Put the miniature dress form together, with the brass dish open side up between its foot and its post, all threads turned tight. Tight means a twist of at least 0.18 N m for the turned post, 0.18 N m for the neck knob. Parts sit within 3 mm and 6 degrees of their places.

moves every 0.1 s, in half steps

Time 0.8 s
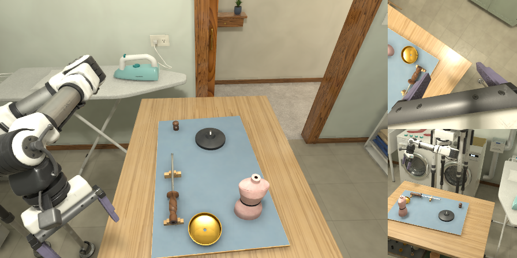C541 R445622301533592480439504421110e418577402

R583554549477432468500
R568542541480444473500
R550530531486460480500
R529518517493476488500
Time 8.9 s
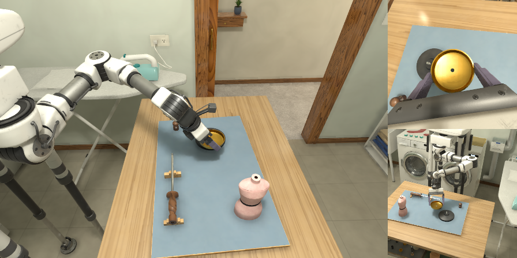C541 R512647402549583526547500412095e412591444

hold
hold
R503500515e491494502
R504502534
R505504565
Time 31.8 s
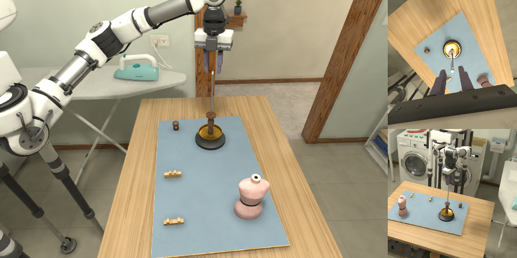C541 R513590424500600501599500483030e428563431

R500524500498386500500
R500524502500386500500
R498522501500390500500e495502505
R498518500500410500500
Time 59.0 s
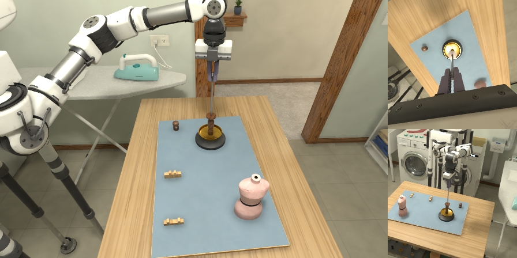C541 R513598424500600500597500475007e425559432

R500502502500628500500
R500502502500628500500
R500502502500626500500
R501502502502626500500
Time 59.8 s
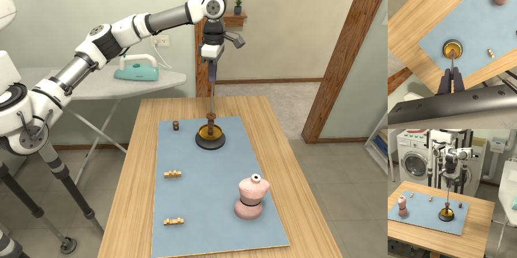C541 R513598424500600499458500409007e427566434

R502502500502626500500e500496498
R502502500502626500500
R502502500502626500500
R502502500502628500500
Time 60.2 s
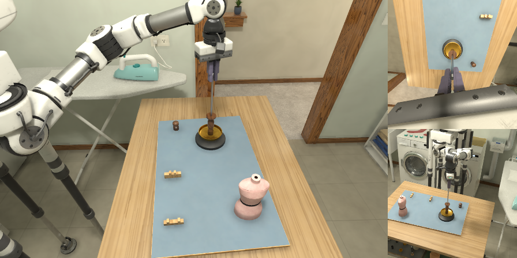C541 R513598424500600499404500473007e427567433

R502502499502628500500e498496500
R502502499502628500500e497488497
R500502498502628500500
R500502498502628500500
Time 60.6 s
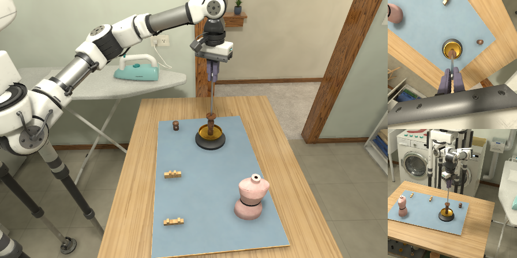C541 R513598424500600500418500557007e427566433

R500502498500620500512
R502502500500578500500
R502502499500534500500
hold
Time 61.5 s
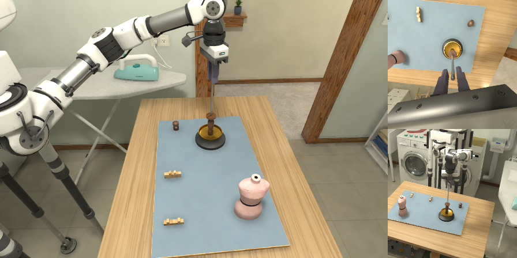C541 R513598424501600500462500592019e427568434

R500492500500486500540
R500484500500468500500
R500468500500442500500
R500458498500420500500
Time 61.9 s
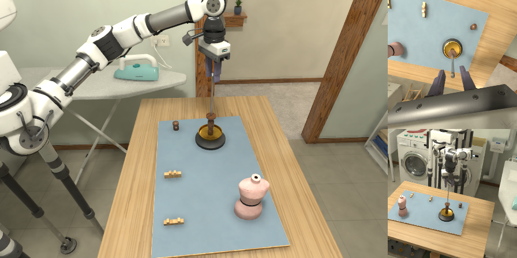C541 R513595424500600500444500583042e428566433

R502452490500402500500
R506458477498394500500
R513472454496394499500
R519488430493400496531
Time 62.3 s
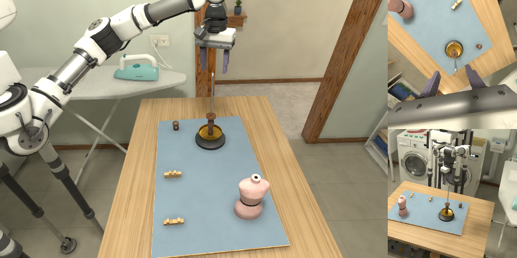C541 R514587420500600499404500527059e430559429

R521514412487408493500
R519536402482418490500
R519552395479426487500
R519558394475430484500e485520519
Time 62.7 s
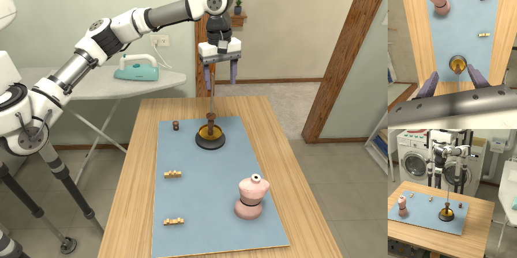C541 R518592401509599491405506469076e430561430

R519562394473430483500
R517562393473430483500
R517562393474432481500
R519562395476432482500
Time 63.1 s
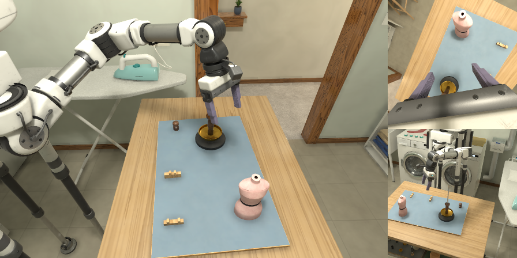C541 R521604379526595483431506428090e428564432

R519562395476432482500
R519562395476432482500e529520490
R519562395474432481500e541524483
R520562400476436482500e552516471
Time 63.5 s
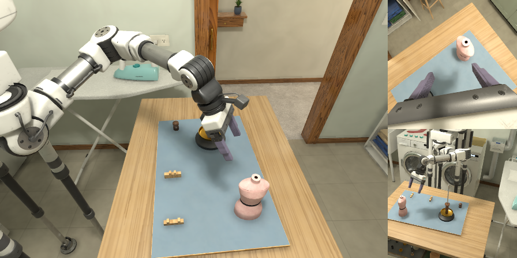C541 R525616359545588484472497404090e433566430

R522558417479446485500
R524554436484458488500
R523546462489474493500
R519532482495488497500
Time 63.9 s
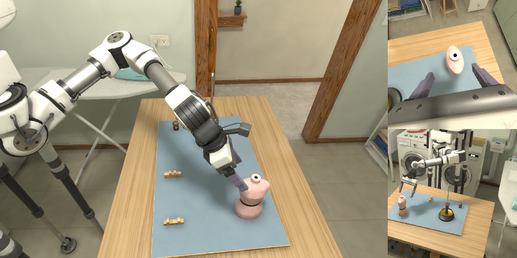C541 R529627345555583490501488401090e443568423

R509516496
hold
R500500500
hold
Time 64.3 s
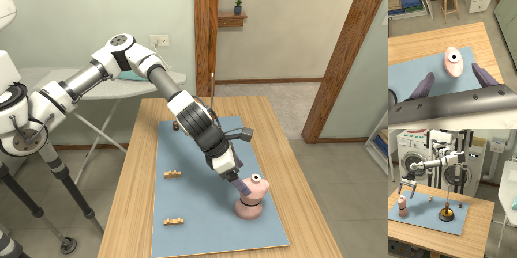C541 R530629344556582490502487401090e444570423

hold
R507512497
R515526495500498500500
R527542492
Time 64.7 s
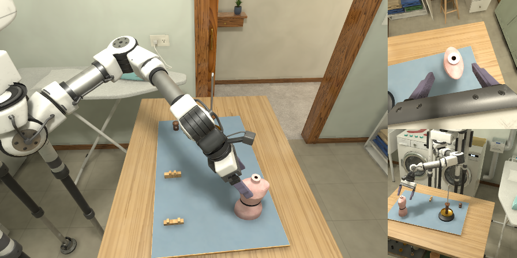C541 R532633344556582491503487401090e445571422

R533550489
R535554490502500500500
R530548493
R523534497
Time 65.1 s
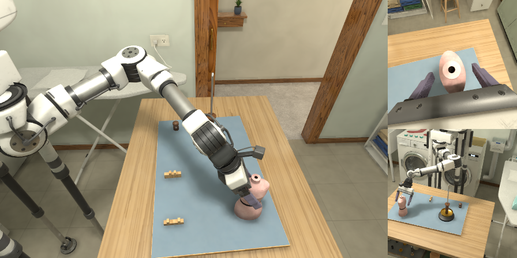C541 R539643342555583491503487401090e451577418

R515524497
R510510500
hold
R500500500
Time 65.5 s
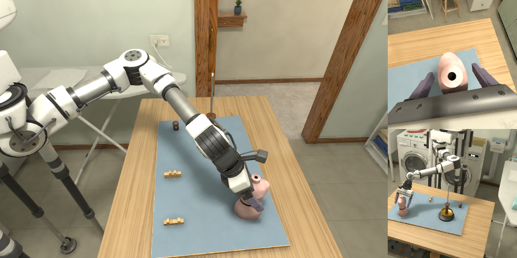C541 R541645342556583491503487401090e452579417

R498500500500500500460
R500500500500500500460
R500500500500500500460
hold
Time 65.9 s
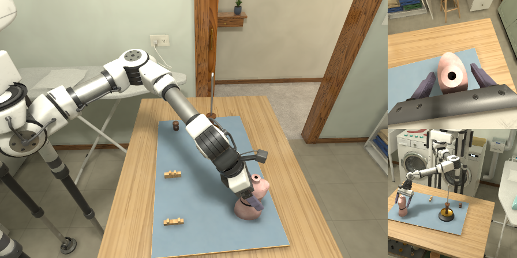C541 R540645341556583491503487401078e452579417

R500500500500500500460
R500500500500500500460
R500500500500500500460
R500500500500500500490
R500500500500500500490
R500500500500500500490
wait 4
R500488502
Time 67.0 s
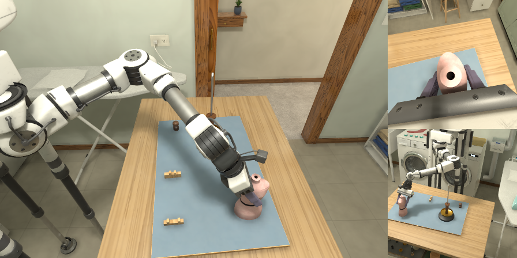C541 R540645341556583491503488401056e452579417

R499470504
R496442518498498500500
R488422534498496500500
R482408557500494500500
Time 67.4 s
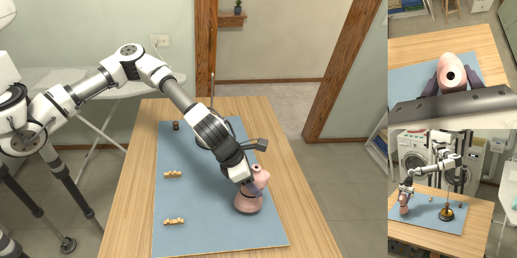C541 R540635345556583491504487401056e449575419

R477404571500492500500
R477404581500492500500e436446536
R474404582500492500500e437470539
R474404582502492500500e444490538
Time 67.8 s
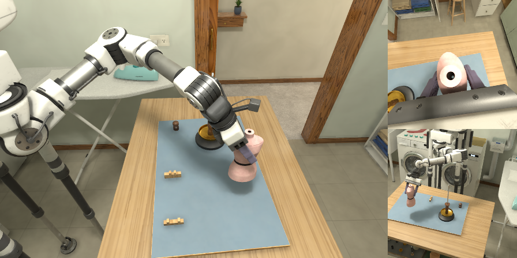C541 R535616360556582494509487401056e437565427

R474406584500490500500e447494535
R476404585500490500500e445476526
R474404582500492500500e451486523
R474404582500492500500e462500522
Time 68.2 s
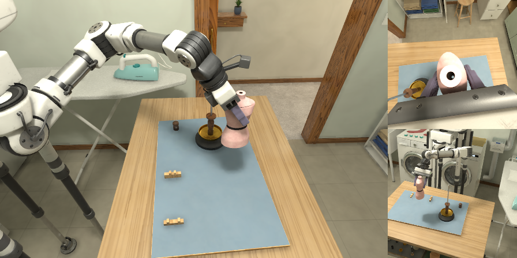C541 R530597377557582498515487402056e426563433

R474406582500492500500e463496518
R476404585500492500500
R474404584500492500500
R474406584500492500500e476490507
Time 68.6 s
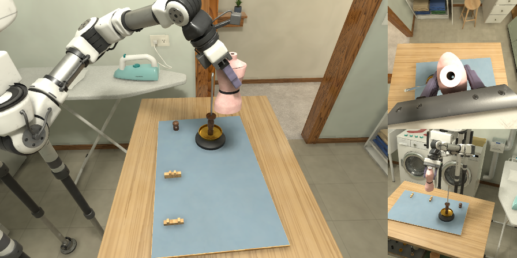C541 R525578394556583501521487403056e418561436

R473414586500492500500e484502508
R473434594500494500500e479504511
R471454598500494500500e468500513
R472480592
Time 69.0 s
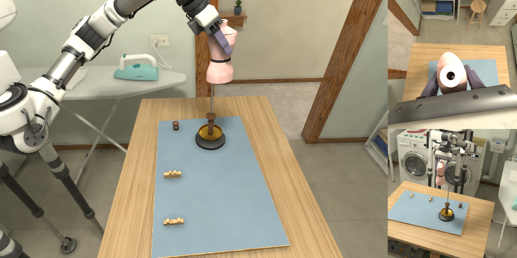C541 R520564412556583503525487404056e413561438

R476498576
R486508552502500500500
R491508529
R497506512
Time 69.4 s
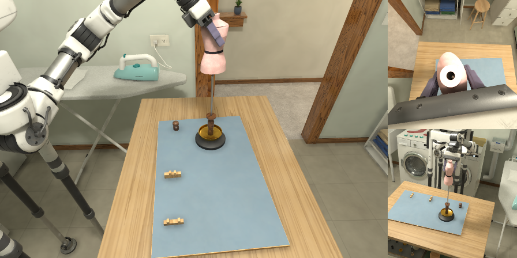C541 R516564424556583504525487404056e408563440

hold
hold
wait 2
R500504500
R500508502
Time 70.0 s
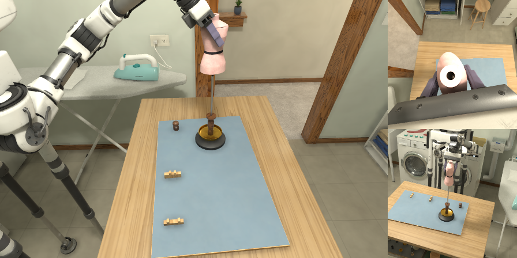C541 R516565424556583504525488404056e408563441

R499512504
R499512504
R500512502
R500512500
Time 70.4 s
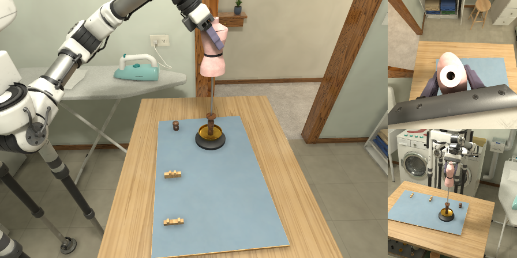C541 R516568425556583504525488404056e407565441

R500512500
R500512500
R500512500
R500512498
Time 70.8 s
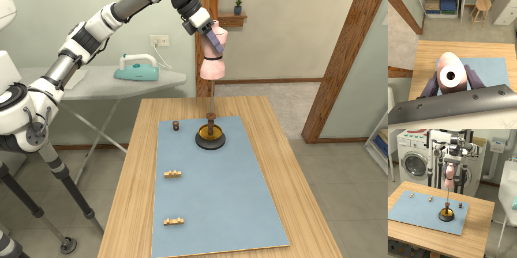C541 R516570425556583504525488404056e407566442

R500512500
R500510500
R500506500
hold
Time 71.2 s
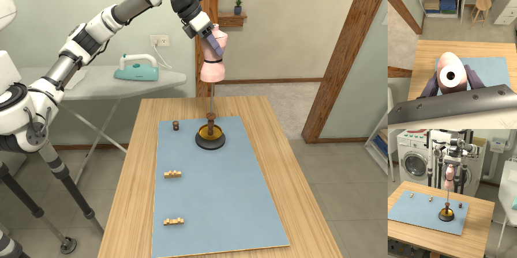C541 R516572425556583504526488404056e407567442

hold
hold
R498518500
R499540498502500500500
R500570498
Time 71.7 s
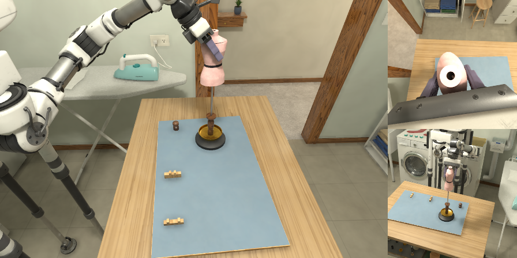C541 R516577424556583505526488404056e406569443

R500586498504500501500
R500596500
R498598500
R498598501
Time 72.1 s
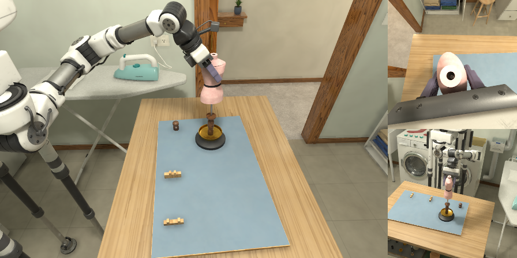C541 R516596424556583506526490404056e403578446

R500594500
R500580500
R500560500
R500540500
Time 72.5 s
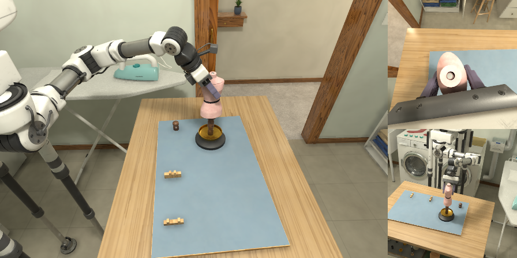C541 R516611424556582506526489404056e400587448

R500522500
hold
hold
R500500500500500500500
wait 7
R500500500500500500531
hold
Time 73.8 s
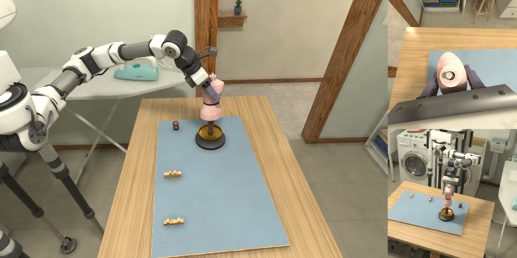C541 R516613424556582506526489404056e400588448

hold
hold
hold
hold
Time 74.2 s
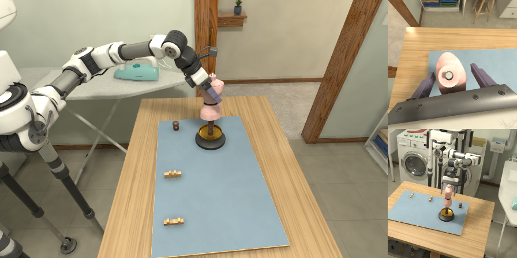C541 R516613424556582506526489404087e400588448

hold
hold
R490496500
R476490496
R454478495
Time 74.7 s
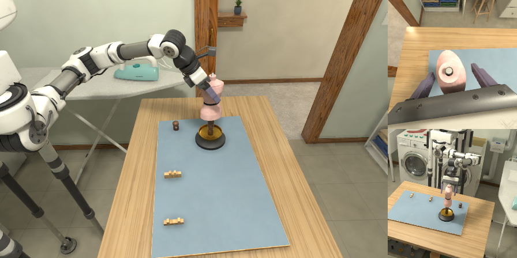C541 R514612424556582506526489404087e398588448

R435474495502498500500
R427488503501494502500
R427516511501488502465
R432552527503480505500
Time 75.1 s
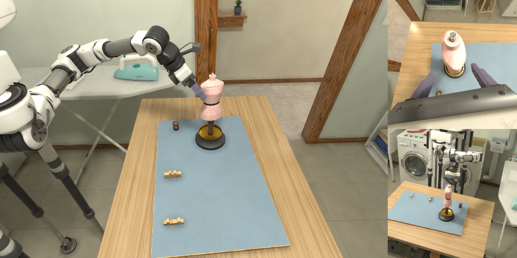C541 R501610425556583509530490405087e387587449

R436578536505474505500
R439592541505472505500
R439598541505470503500
R439598541505470503500
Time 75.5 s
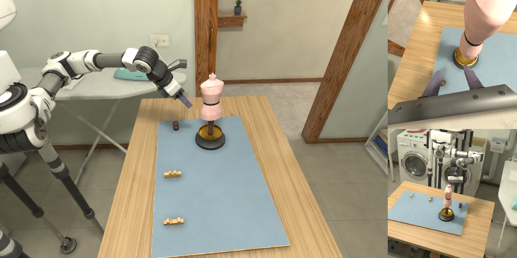C541 R489627432551583522547494412052e374594449

R439596541505470505500
R441590539505472505500
R447582535505474505500
R459564527503480503500
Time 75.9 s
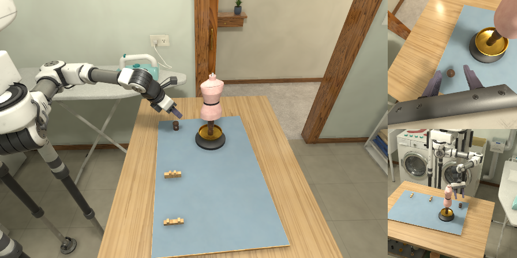C541 R477645440543584534564499423052e365601447

R473542518501486502500
R487520509
hold
hold
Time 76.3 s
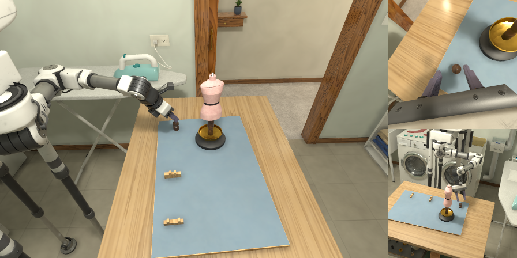C541 R474650442540584537568500427052e363604447

R500500500
hold
R504508501
R510520500
R516538502
R518550502
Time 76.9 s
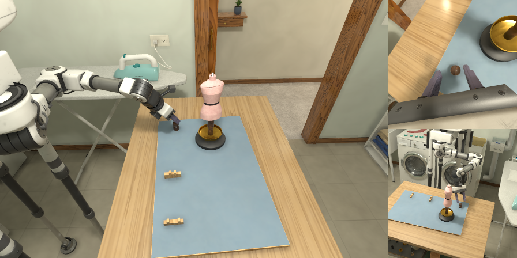C541 R475654442540584537568500427052e365606447

R514548501
R508538502
R504524501
hold
